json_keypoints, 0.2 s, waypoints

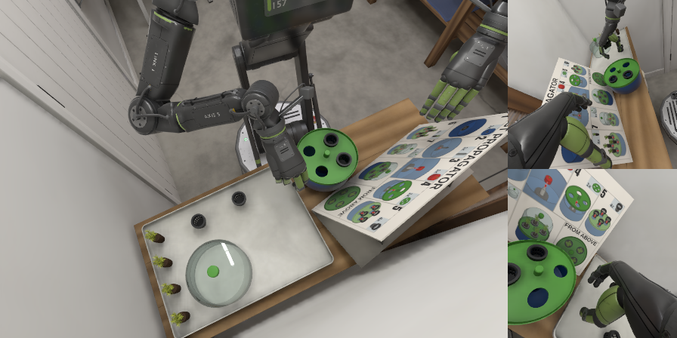R 407 -113 117, 0 1 -100, 98 22 0, 47, tips 15 16 124, 24 78 126, 7 78 125, -10 40 66, -21 39 59. L 363 249 218, 1 1 -100, -60 80 0, 96, tips 15 12 123, 21 -106 124, 4 -106 125, -13 -107 122, -28 -104 102. Base. Camera 654 -213 811, -38 2 -93, 27 96 -9
{"right": {"points": [407.7, -114.1, 236.7, 374.4, -120.5, 116.8, 439.9, -105.8, 116.6], "thumb": [14.5, 15.9, 124.4], "index": [24.1, 78.1, 125.7], "middle": [6.6, 77.8, 125.4], "ring": [-10.0, 40.2, 66.1], "little": [-21.4, 39.1, 59.2]}, "left": {"points": [361.6, 247.9, 338.1, 327.7, 294.8, 218.0, 397.7, 202.3, 218.2], "thumb": [15.1, 12.0, 123.1], "index": [21.1, -105.7, 124.2], "middle": [4.0, -106.2, 125.3], "ring": [-12.5, -106.9, 121.5], "little": [-28.1, -104.4, 102.2]}, "base": [0.0, 0.0, 0.000]}

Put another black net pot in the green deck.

{"right": {"points": [408.6, -165.1, 225.3, 375.0, -171.4, 105.4, 440.8, -157.1, 105.2], "thumb": [14.6, 15.6, 124.4], "index": [24.1, 78.2, 125.7], "middle": [6.6, 77.8, 125.3], "ring": [-10.1, 40.4, 65.6], "little": [-21.5, 39.4, 58.7]}, "left": {"points": [361.8, 247.8, 338.0, 327.7, 294.7, 218.0, 397.7, 202.2, 218.1]}, "base": [-0.1, 0.0, 0.000]}
